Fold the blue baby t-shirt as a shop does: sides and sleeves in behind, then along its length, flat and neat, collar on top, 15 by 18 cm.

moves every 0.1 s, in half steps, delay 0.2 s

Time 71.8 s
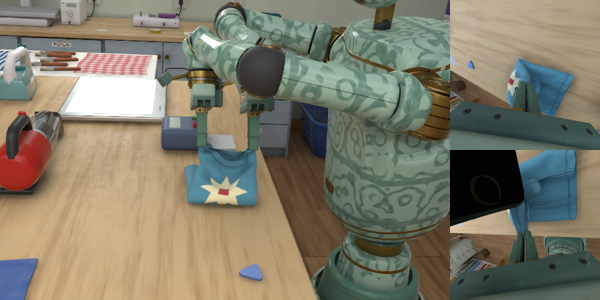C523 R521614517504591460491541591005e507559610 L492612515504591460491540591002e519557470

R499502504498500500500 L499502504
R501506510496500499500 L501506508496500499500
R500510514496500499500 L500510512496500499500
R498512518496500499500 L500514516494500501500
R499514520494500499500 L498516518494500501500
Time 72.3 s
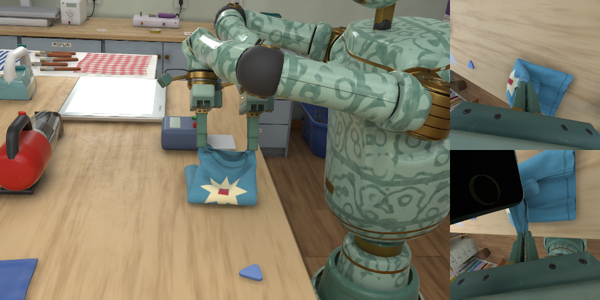C523 R521616519504591458491542590005e507560613 L492613516505591458491542590002e519557473

R499518522492500501500 L497518520494500499500
R499520524492500501500 L497522522492500499500
R498522526492500499500 L497526524492502501500
R498524526492500499500 L495526525492502501500
R497526526492500499500 L495526525492500499500
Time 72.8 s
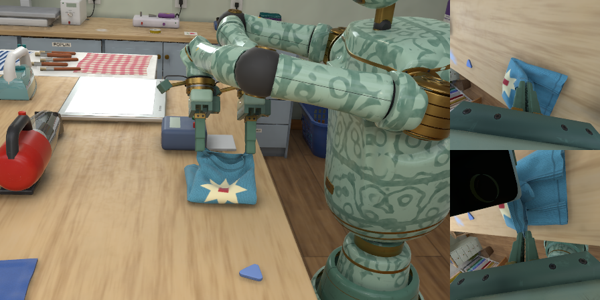C523 R520620524505588452491548587005e509566622 L491619521505588452491548587002e519561483

R497526526492500499500 L493528523492500499500
R495526524492500499500 L491526521492500501500
R495524520492500499500 L491524519492500501500
R498522518494500499500 L490522517494500501500
R498520516494500499500 L490520515494502501500
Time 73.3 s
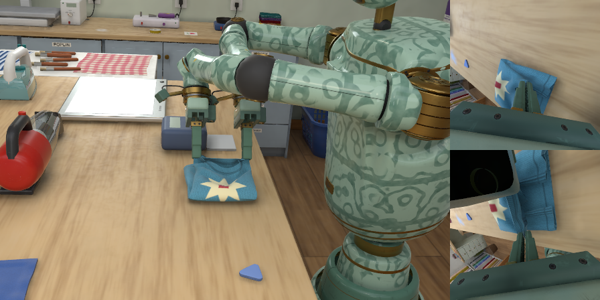C523 R519627531506584446492555583005e513573632 L489626527506584446491555583002e520567494

R498516512 L492516511
R499514510496500501500 L495512509496500499500
R499510506 L497508506498500500500
R499506506498500500500 L497506504
hold
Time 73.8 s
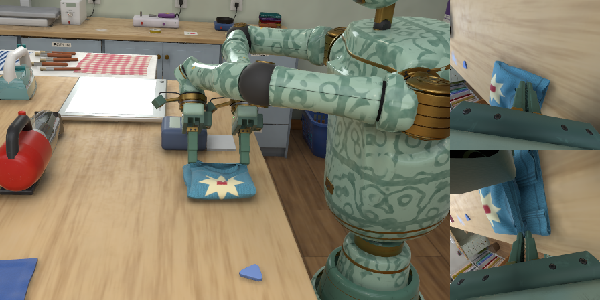C523 R519632534505582442491558581005e516577637 L487630530506582442492558581002e522572502

hold
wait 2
R500498498 L500496500
R500494498
R502492498502500500500 L502492498
R502488498 L502488498
